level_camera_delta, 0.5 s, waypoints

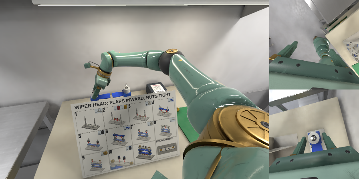R -218 396 519, -48 87 -13, -24 1 97, 56. L -484 166 -67, 0 100 0, 66 0 75, 110. Base. Head -49 35. Camera 567, 0 58 81, 100 0 0

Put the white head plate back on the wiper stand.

R566437527500514500500 L500500500 B500500500 E501500
